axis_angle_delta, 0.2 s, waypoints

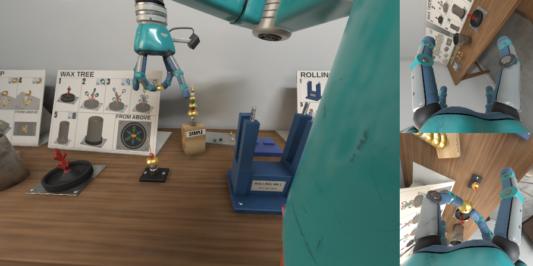R 426 -293 229, 4 1 -100, -19 98 0, 19, tips 0 -17 110, 77 0 122, 0 16 111, -77 0 121. L 387 241 323, 62 -54 -57, -78 -49 -38, 126, tips 0 73 123, 73 0 123, 0 -73 123, -73 0 123. Base. Head -53 26. Camera 133 -73 286, 55 -71 -44, -79 -61 0

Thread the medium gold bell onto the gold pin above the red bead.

right position: -0.2 3.5 -3.5; rotation: -0.02 0.40 0.92 6.0; gripper: 0.4; thumb: 0.0 0.4 -0.3; index: 0.0 0.0 0.0; middle: 0.0 -0.8 -0.4; ring: 0.0 0.0 0.0
left position: 0.0 0.0 0.0; rotation: -0.12 -0.81 -0.58 0.1
base: 0.0 0.0 0.0
